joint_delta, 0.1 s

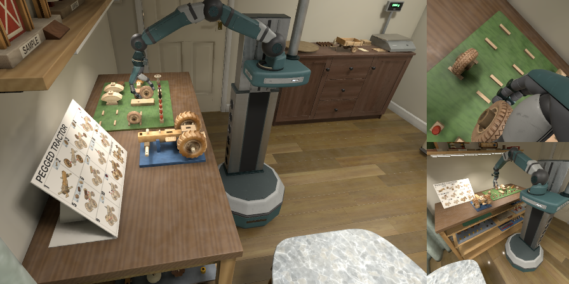R joints 93 58 62 53 -2, 38 -628 972, 0 50 -87, -1 -87 -50, 63, tips 15 7 124, 24 85 126, 6 85 125. Torso joints 719. Base. Camera 1275 -546 1560, -79 18 -59, 19 98 4

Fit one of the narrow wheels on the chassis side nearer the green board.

R499500501500500485t501517499i499491500m500492499 B544500500
